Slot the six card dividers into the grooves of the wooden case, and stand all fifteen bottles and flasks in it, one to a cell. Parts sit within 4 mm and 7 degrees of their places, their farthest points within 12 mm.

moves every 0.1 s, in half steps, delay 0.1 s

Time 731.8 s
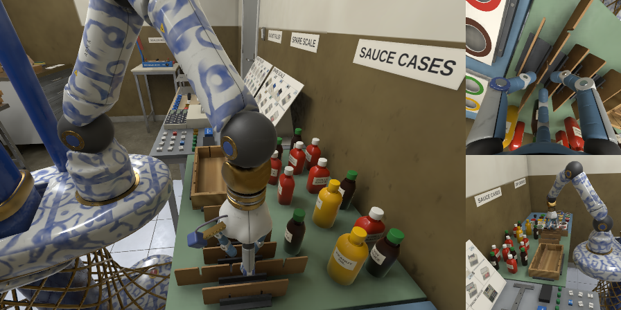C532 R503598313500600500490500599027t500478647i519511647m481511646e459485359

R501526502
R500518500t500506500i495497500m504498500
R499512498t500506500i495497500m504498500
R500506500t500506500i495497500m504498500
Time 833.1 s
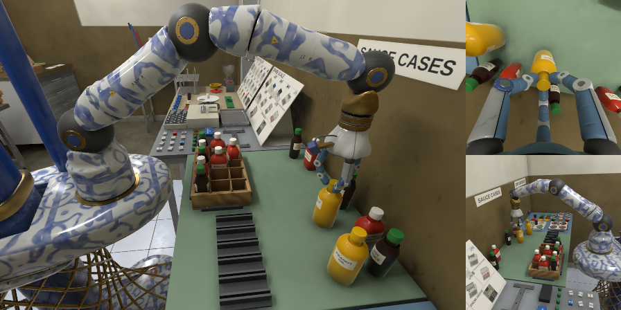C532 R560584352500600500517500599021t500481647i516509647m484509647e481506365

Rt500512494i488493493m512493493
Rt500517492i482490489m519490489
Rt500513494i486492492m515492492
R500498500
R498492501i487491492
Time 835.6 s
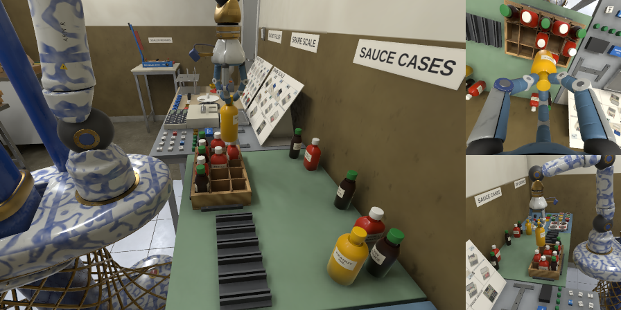C532 R491548408500600499517501599018t500484646i515509646m485509646e420472370

R470556526
R487544512
R497524503
hold
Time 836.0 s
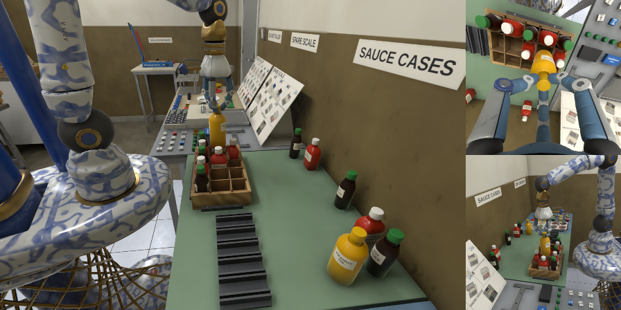C532 R485559412499600499517501599018t500484646i515509646m485509646e420472371

hold
R499498498
R499500498
R499514498
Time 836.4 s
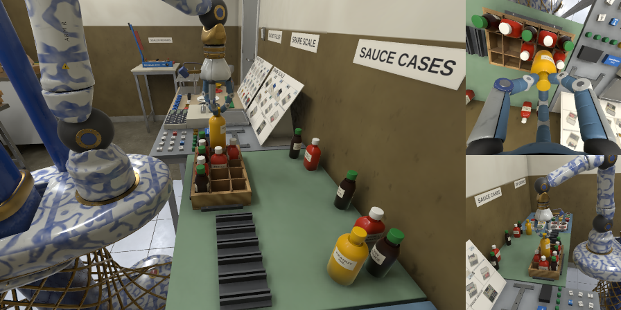C532 R485559412499600500517500599018t500484646i515509646m485509646e420472371

R499528498
R501534498
R499534498
R499530498
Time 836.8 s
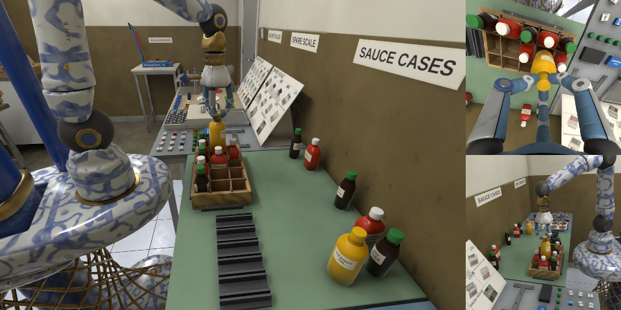C532 R485565412499600500517501599018t500484646i515509646m485509646e422472372

R500526500
R500534500
R500542500
R500548500
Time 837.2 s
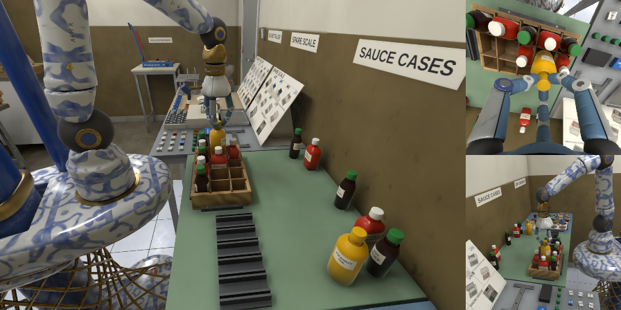C532 R485573412499600500517501599018t500484646i515509646m485509646e425473374

R499546498
R499534498i481487488
R500520500
R500508500
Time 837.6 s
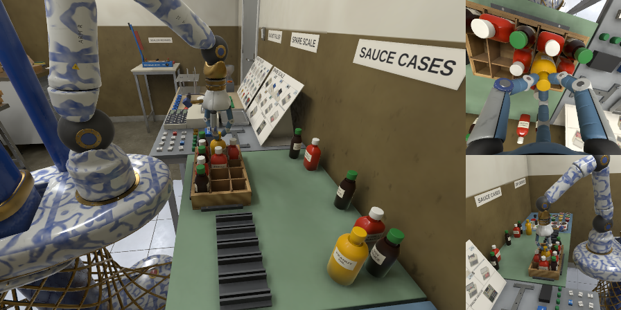C532 R485582412499600500517501599018t500484646i515508646m485509646e429473376

hold
R500498500501500498500
hold
hold
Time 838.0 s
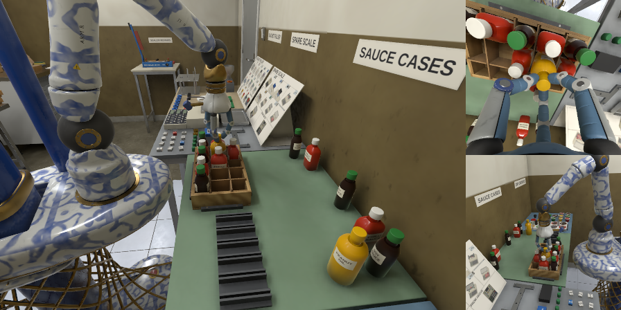C532 R485582412500600500517500599018t500484646i515508646m486509646e429473376

R500500500t500513494i485490491m515490491
R500502500t500504498i495496497m505496497
Rt500499500i501500500m499500500
Rt500499500i501501500m499501500
Rt500498500i501501500m499501500
R499498498t500498500i502501500m498501500
R502478499t500494500i505502500m495502500
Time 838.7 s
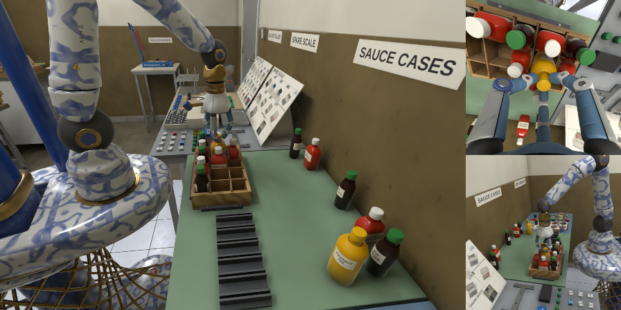C532 R485583412500600500517500599023t500481646i517510646m483510646e429473376

R511456503t500493500i507503500m493504500
R541454513t500494500i505503500m495503500
R573466522501500498500
R592482529503500495500
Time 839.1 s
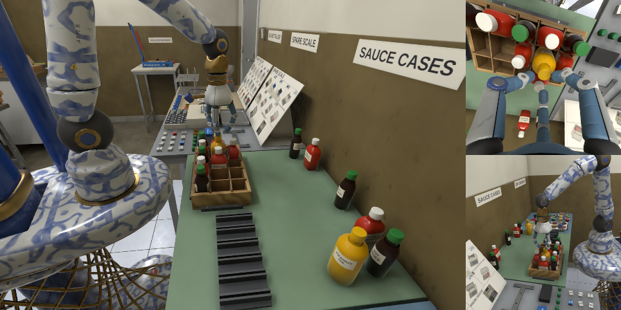C532 R491575413500600500517500599036t500474646i523513646m477513646e431474377

R596492530
R598500529502500493500e562528540
R600506529502500493500
R598508529502500493500
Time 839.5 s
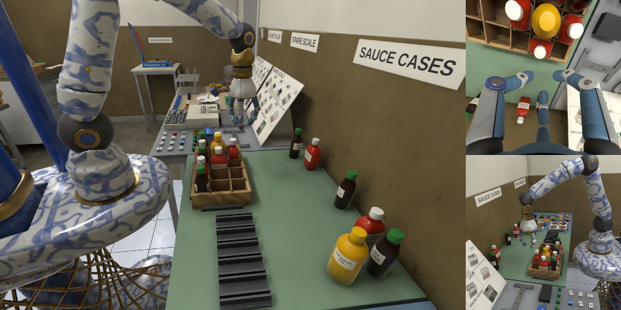C532 R512573420504600502517498598037t500473646i523513646m477514646e445480385

R598510529504500493500
R598512529504500493500
R599512531504500493500
R599514531502500493500
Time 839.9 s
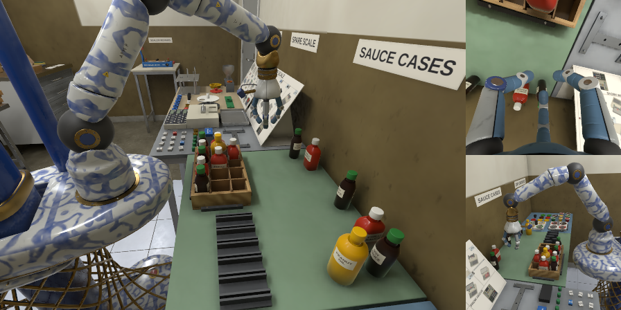C532 R532575426507600503517495598037t500473646i523513646m477514646e460490391

R598514529502500493500
R594518528502500493500
R585520525504500493500
R564520519
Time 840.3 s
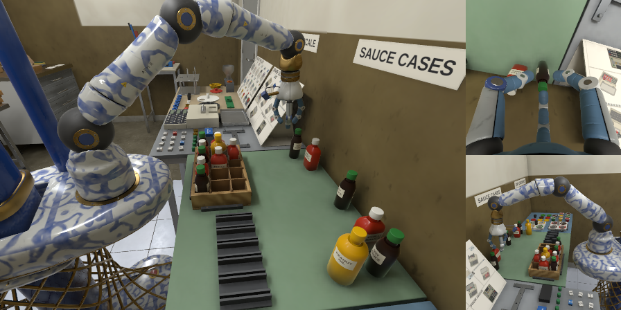C532 R552579432510599505517494598037t500473646i523513646m477514646e474507396

R541518513
R521512508
hold
hold
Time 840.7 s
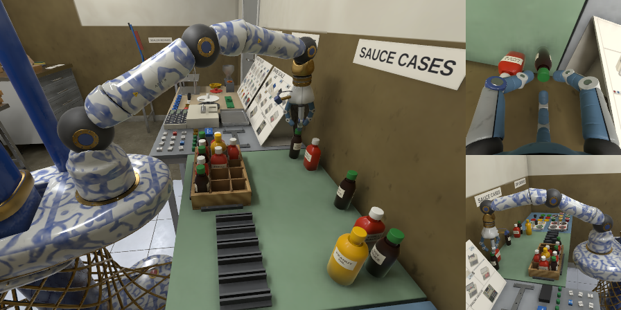C532 R560582435512599506517492598037t500473646i523513646m477514646e479514398

hold
R498512501499500498500t500505500i496498500m504498500
R498524501
R500524500501500498500t500505500m504497500
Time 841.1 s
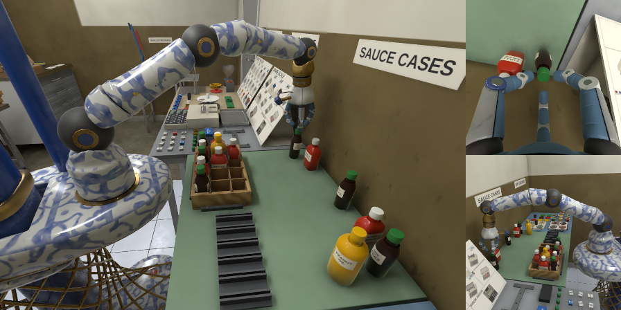C532 R560584435513599506517492598034t500476646i522513646m478513646e478514398

R500520500t500505500i496498500m504497500
R500512500t500505500i496498500m504497500
R500506500t500505500i496498500m504498500
R500502500t500505500i496498500m504498500
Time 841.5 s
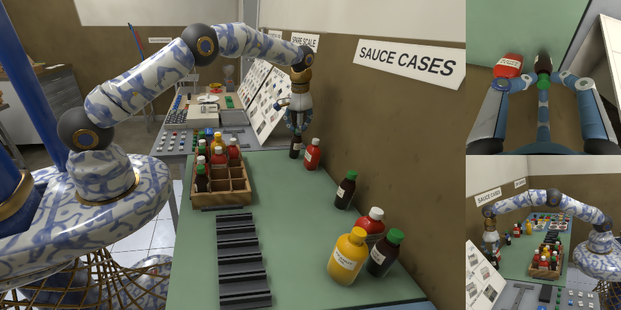C532 R560587435513599506517491598023t500482647i517510646m483510646e478514398

Rt500501500i500499500m501499500
Rt500505498i494496497m507496497
Rt500509495i488492493m513492493
Rt500513493i484490491m517490490
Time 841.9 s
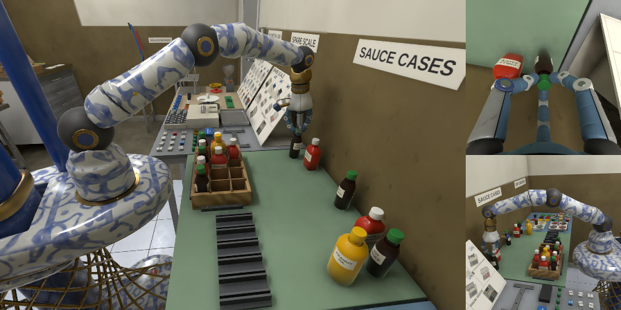C532 R560588435513599506517491598019t500484647i516509646m484509647e478514398

Rm516491491
R500496500i485492492m515491491
R498492499
R487480498
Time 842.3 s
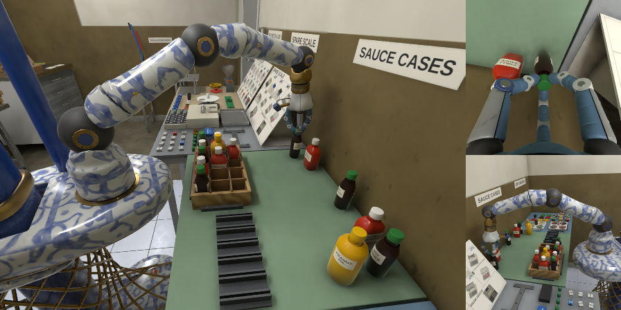C532 R560587435513599506517492598018t500484646i516509646m485509646e478513398

R472466496500502500500
R448458494
R428454490499502502500
R415454488499504502500
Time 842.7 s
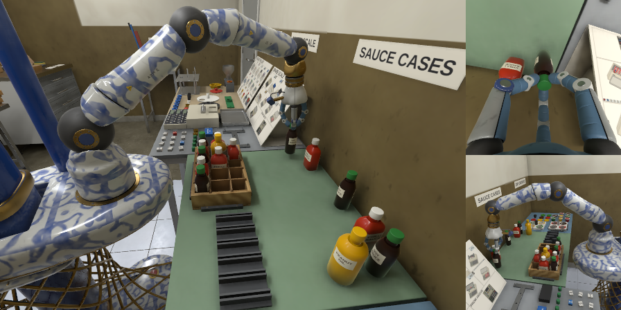C532 R550579434513599506518492598018t500484646i516509646m485509646e469501396

R411456489499504502500
R409458489499504504500
R407458490499504504500
R409460487499504504500
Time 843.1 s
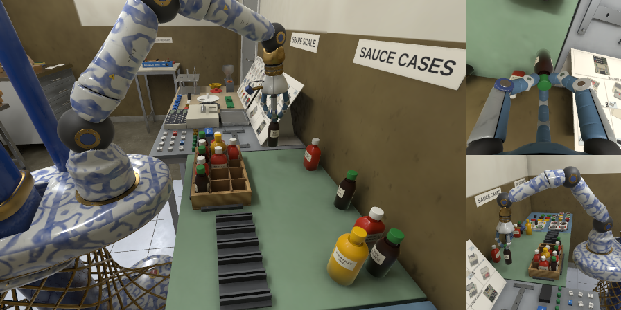C532 R531571431512599505521492597018t500484646i516509646m485509646e454487391

R409462487499504504500
R409464487
R407466488499504502500
R409472489499504502500
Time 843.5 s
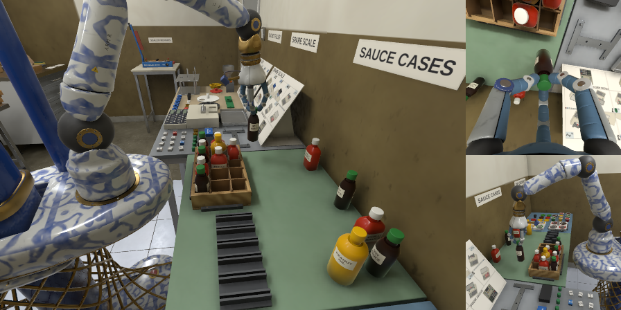C532 R512563429512599505524493597018t500484646i516509646m485509646e438477384

R416482491499504504500
R438498493
R462510497
R483510499
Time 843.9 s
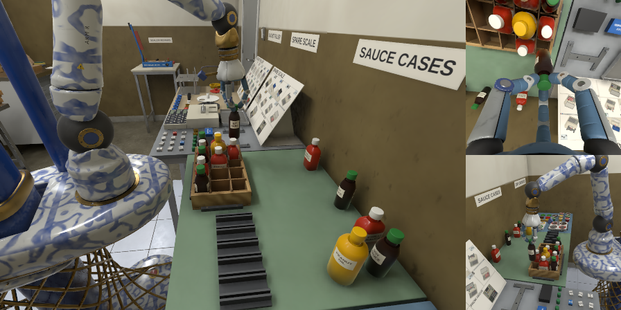C532 R498562427510599504525493596018t500484646i516509646m485509646e429474379

hold
hold
hold
R501514498
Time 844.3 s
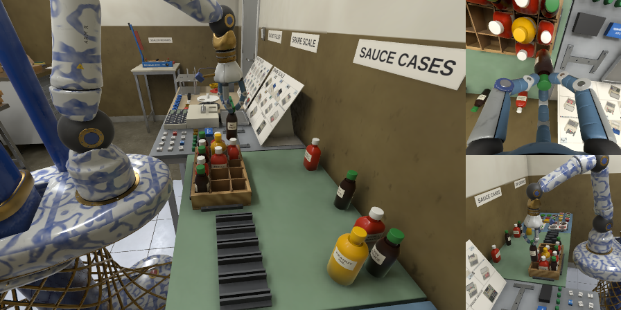C532 R497563427510599504525493596018t500484646i516509646m485509646e429474379

R501528496
R501536496
R499534498
R499530498
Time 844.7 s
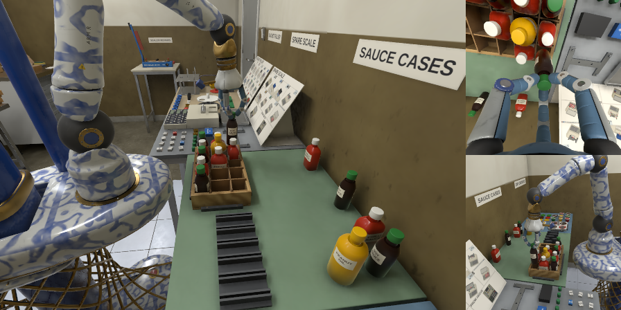C532 R497570426510599504525493596018t500484646i516509646m485509646e431474380

R499528498
R500534500
R500542500
R500548500
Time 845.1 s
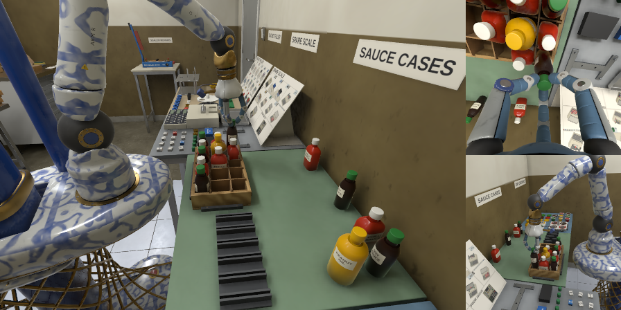C532 R497578426510599504525494596018t500484646i516509646m485509646e434476382

R500546500
R499536498
R500522500
R500508500
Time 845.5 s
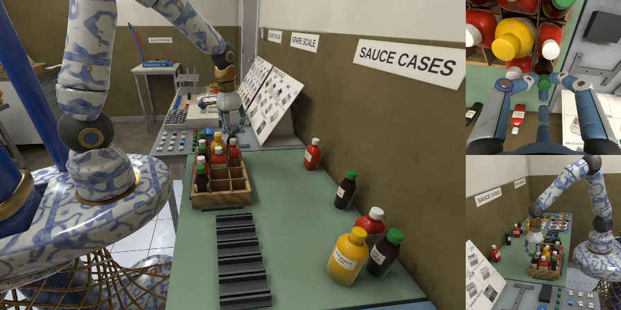C532 R497586426510599504525493596018t500484646i516509646m485509646e437477384

hold
hold
R499500498t500506497i492496496m507495496
R500502500t500500499i499500500m501500500
Rt500499500i501500500m499500500
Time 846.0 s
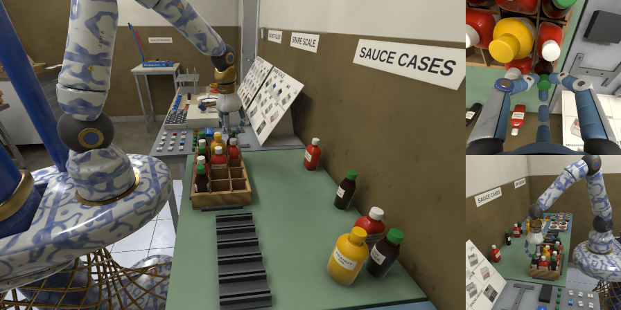C532 R497586426510599504525493596019t500484646i516509646m484509646e437477384

R500500500t500499500i502501500m499501500
Rt500498500i502501500m499501500
R502496499t500497500i502501500m498501500
R504474499t500491500i506504500m494504500
R514452498500498500500m494503500
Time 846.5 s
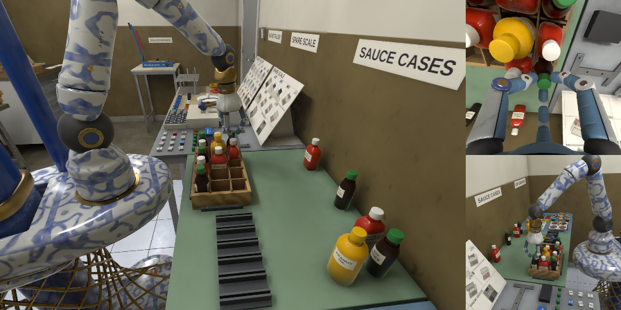C532 R498584426510599504525493596028t500479646i519511646m481511646e436477384

R548450492499490498500
R585460490499482496500i502501500
R604478486497480497500
R608490485497478497500e561530522
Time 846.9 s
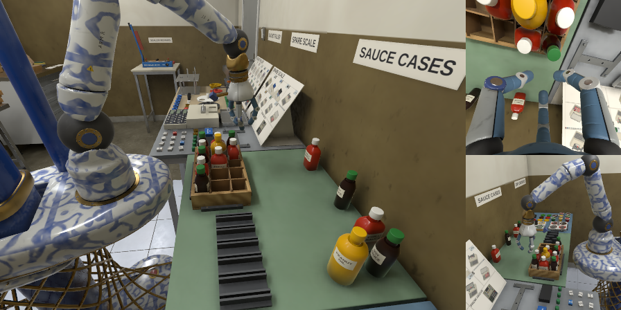C532 R513576424511599504515494599038t500473646i524514646m477513646e442479384

R610498484498478494500
R612504485498478494500
R611508486498478494500
R611510486498478494500
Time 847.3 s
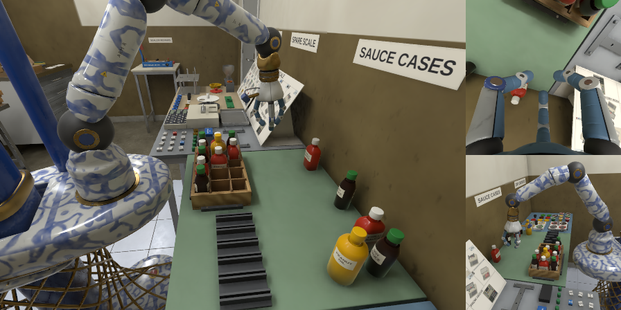C532 R536576421512599505498495600038t500473646i524514646m477513646e458488388

R611512486498478492500
R611514486498478492500
R607518487498478494500
R600520487496480495500
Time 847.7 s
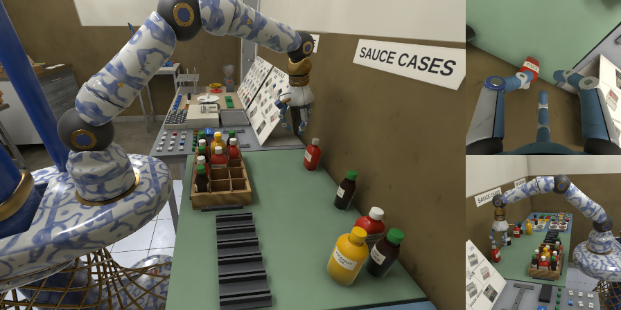C532 R559579418514599505482497598038t500473646i524514646m477513646e475503388

R576524490498486494500
R548524494499490496500
R522514498
hold
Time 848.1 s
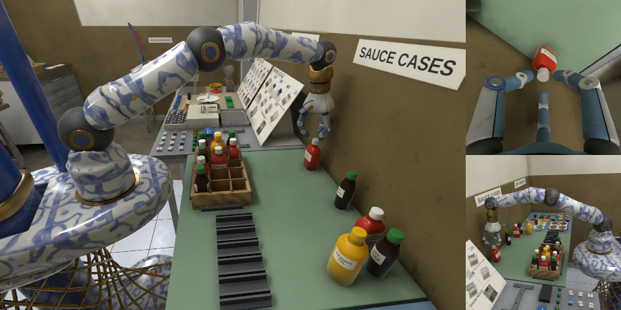C532 R571583416515599505474499597038t500473646i524514646m477513646e484517388

R501498502501500498500
hold
hold
R501512502t500502500i498499500m502499500
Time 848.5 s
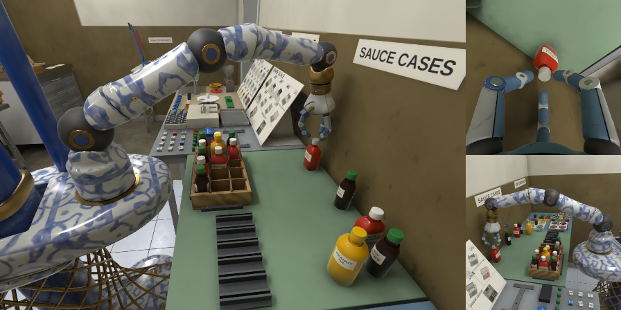C532 R571583417516598506474499597038t500473646i524514646m477513646e483516388

R499524502499500498500t500504500i496498500m504498500
R498526501
R498520501t500504500i496498500m504498500
R500512500t500504500i496498500m504498500
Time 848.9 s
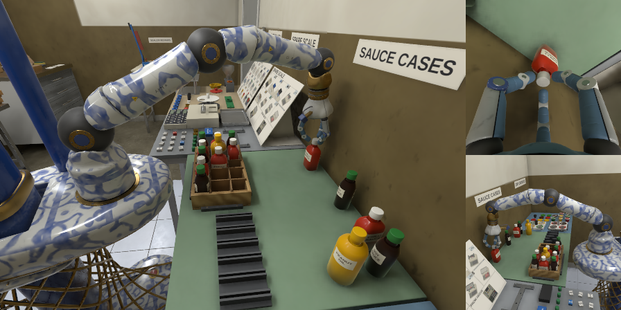C532 R571588417517598505474499597029t500478646i519512646m481511646e483516389

R500508500t500504500i496498500m504498500
Rt500504500i496497500m504498500
Rt500504500i496497500m504497500
Rt500499500i496497500m500499500
